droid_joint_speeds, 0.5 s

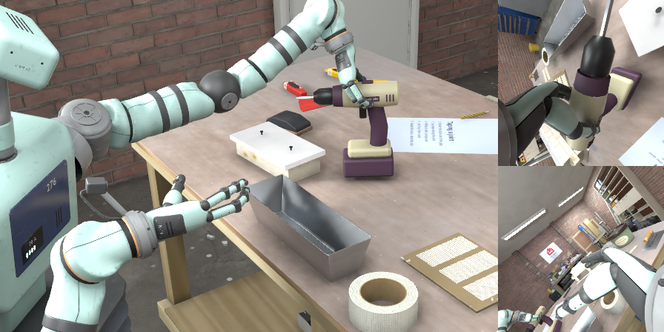R joints 44 39 -5 138 62 -65 133, 449 -69 332, 14 99 8, 99 -15 3, 81, tips 13 -10 103, 18 89 104, 3 90 105. L joints 74 62 18 37 92 -130 -82, 582 604 202, 55 38 -75, -9 91 39, 48, tips 16 -11 104, 18 -71 106, 3 -72 106. Torso joints 230. Camera 777 -922 823, -27 85 -46, 96 26 -7

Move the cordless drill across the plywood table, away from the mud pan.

[0.00, 0.00, 0.00, 0.00, 0.00, 0.00, 0.00, 0.00, 0.000, 0.000, 0.000, 0.000, 0.000, 0.000, 0.000, 0.000, 0.000, -0.02, -0.02, -0.03, -0.04, -0.04, 0.02, -0.04, 0.59, 0.000, 0.000, 0.000, 0.000, 0.000, 0.000, 0.000, 0.000, 0.000, 0.000]
